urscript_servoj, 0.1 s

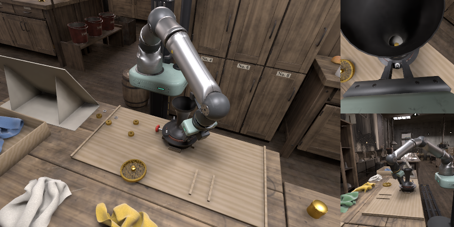R joints -30 57 21 63 -18 88 3, 481 368 87, -28 -31 -91, -74 67 0, 26. Torso joints 538. Camera 1011 462 610, -74 -24 -62, -36 93 6
servoj([-0.5290, 0.9869, 0.3691, 1.1042, -0.3183, 1.5419, 0.0574])
rq_move(195)
set_torso([0.538])

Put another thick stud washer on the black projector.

rq_move(184)
